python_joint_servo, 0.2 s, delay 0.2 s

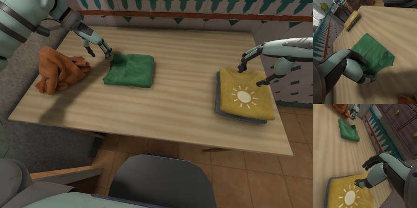R joints 96 100 -58 137 116 -67 44, 437 -197 961, 0 1 -100, 76 64 0, 41, tips 13 12 104, 17 66 105, 3 66 105. L joints 72 73 -39 87 142 -106 -25, 556 302 879, -1 15 -99, -4 99 15, 41, tips 13 -13 105, 18 -66 105, 4 -66 105. Torso joints 124. Base. Head 8 48. Camera 217 11 1204, 41 9 -91, 13 -99 -4
right.servo_j([1.678, 1.748, -1.018, 2.392, 2.029, -1.162, 0.776])
right.gripper.move(0.041)
right.move_thumb(0.013, 0.012, 0.104)
right.move_index(0.017, 0.066, 0.105)
right.move_middle(0.003, 0.066, 0.105)
left.servo_j([1.252, 1.282, -0.673, 1.516, 2.487, -1.843, -0.429])
left.gripper.move(0.041)
left.move_thumb(0.013, -0.013, 0.105)
left.move_index(0.018, -0.066, 0.105)
left.move_middle(0.004, -0.066, 0.105)
torso.move(0.124)
base.move(0.000, 0.000, 0.000)
head.move(0.139, 0.839)

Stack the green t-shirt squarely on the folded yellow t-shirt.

right.move_thumb(0.013, 0.013, 0.104)
left.servo_j([1.276, 1.241, -0.676, 1.559, 2.478, -1.798, -0.370])
left.gripper.move(0.040)
left.move_thumb(0.013, -0.012, 0.105)
left.move_middle(0.004, -0.067, 0.105)
